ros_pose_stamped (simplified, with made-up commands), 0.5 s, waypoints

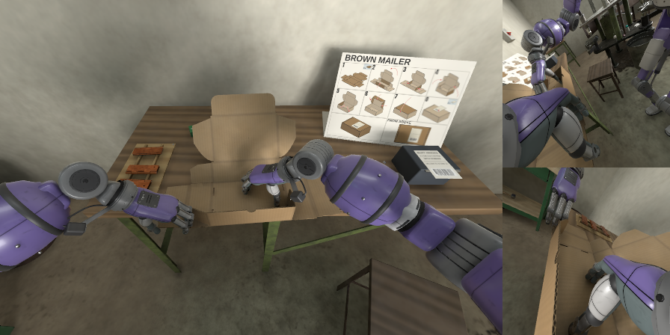R 492 -29 817, 1 1 -100, 44 90 2, 84, tips 15 -3 124, 21 96 125, 4 95 126, -13 97 122. L 383 206 828, 0 0 -100, -7 100 0, 57, tips 15 -11 125, 21 -83 125, 4 -83 125, -12 -83 121. Base. Head 0 48. Camera 164 0 1307, 67 0 -74, 0 -100 0
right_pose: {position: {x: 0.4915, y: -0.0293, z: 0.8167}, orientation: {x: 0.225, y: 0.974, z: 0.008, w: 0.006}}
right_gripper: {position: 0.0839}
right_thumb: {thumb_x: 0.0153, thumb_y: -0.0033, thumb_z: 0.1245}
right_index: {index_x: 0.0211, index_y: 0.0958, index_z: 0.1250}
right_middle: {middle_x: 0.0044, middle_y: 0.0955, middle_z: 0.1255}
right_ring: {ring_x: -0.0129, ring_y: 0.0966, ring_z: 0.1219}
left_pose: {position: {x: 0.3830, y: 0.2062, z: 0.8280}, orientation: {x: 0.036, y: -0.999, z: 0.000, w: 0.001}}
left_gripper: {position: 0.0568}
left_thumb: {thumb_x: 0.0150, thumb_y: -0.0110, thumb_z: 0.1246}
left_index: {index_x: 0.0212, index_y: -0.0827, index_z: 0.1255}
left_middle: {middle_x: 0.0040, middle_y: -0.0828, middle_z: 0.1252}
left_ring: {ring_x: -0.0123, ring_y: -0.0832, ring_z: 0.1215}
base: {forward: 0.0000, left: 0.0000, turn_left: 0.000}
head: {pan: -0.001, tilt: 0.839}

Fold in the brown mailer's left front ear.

right_pose: {position: {x: 0.4893, y: -0.0325, z: 0.7987}, orientation: {x: 0.224, y: 0.975, z: 0.001, w: -0.002}}
right_gripper: {position: 0.0690}
right_thumb: {thumb_x: 0.0141, thumb_y: 0.0036, thumb_z: 0.1249}
right_index: {index_x: 0.0211, index_y: 0.0952, index_z: 0.1254}
right_middle: {middle_x: 0.0043, middle_y: 0.0976, middle_z: 0.1272}
right_ring: {ring_x: -0.0128, ring_y: 0.0964, ring_z: 0.1219}
left_pose: {position: {x: 0.4408, y: 0.1540, z: 0.8459}, orientation: {x: 0.038, y: -0.999, z: -0.001, w: 0.000}}
left_gripper: {position: 0.0566}
left_thumb: {thumb_x: 0.0151, thumb_y: -0.0110, thumb_z: 0.1245}
left_index: {index_x: 0.0211, index_y: -0.0829, index_z: 0.1255}
left_ring: {ring_x: -0.0127, ring_y: -0.0832, ring_z: 0.1215}
base: {forward: 0.0000, left: 0.0001, turn_left: 0.000}
head: {pan: 0.000, tilt: 0.837}
